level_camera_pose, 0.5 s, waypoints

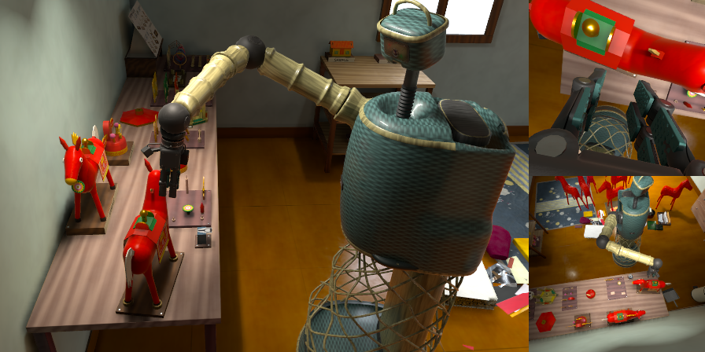R -255 813 1177, -12 99 -3, 0 3 100, 38. Base. Camera 1153, 2 54 84, 100 -4 0
R436703544488599497500503600038 B500500500

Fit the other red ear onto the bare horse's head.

R449721574471595493489504599038
